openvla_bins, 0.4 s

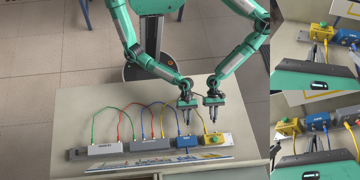R 299 173 1270, 8 98 17, -100 8 1, 12. L 448 157 1272, 7 98 17, -100 7 1, 12. Base. Camera 1326, -4 -42 -91

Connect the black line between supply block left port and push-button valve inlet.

131 147 137 128 128 128 1 131 147 136 128 128 128 0 128 128 128
